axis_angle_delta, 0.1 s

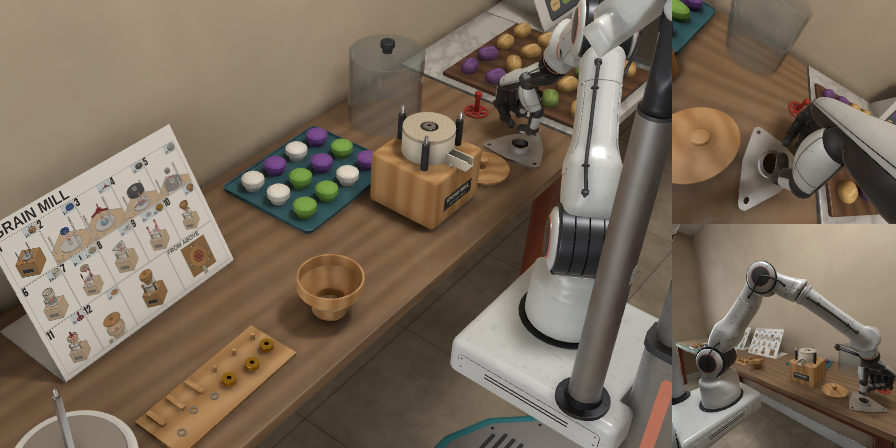R 470 -487 40, -11 4 -99, 94 -31 -12, 4, tips 25 48 155, 25 85 157, 9 62 106, -14 57 94, -30 55 85. Base. Camera -419 1211 1275, 50 -59 -63, -76 -65 1

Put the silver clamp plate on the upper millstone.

position: 0.0 0.1 -1.9; rotation: -0.20 -0.12 0.97 0.5; gripper: 0.5; thumb: 0.0 0.0 0.0; index: 0.0 0.0 0.0; middle: 0.0 0.0 0.0; ring: 0.0 0.1 0.0; little: 0.0 0.0 0.0
base: 0.0 0.0 0.0
